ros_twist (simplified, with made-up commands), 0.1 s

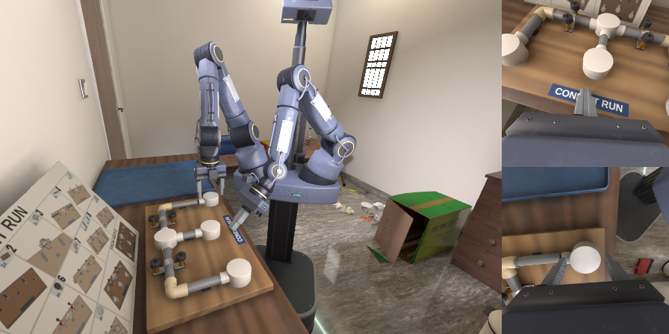R 309 -267 61, 0 0 -100, -60 80 0, 73. L 448 -131 35, 51 -47 -72, -67 -74 1, 0. Base. Camera 1032 40 478, -91 -19 -36, -22 97 4

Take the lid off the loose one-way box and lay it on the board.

right_twist: {linear: {x: 0.003, y: -0.010, z: 0.006}, angular: {x: 0.00, y: 0.00, z: 0.00}}
right_gripper: {position: 0.033}
left_twist: {linear: {x: 0.000, y: 0.000, z: 0.000}, angular: {x: 0.00, y: 0.00, z: 0.00}}
left_gripper: {position: 0.000}
cmd_vel: {linear: {x: 0.000, y: 0.000}, angular: {z: 0.00}}
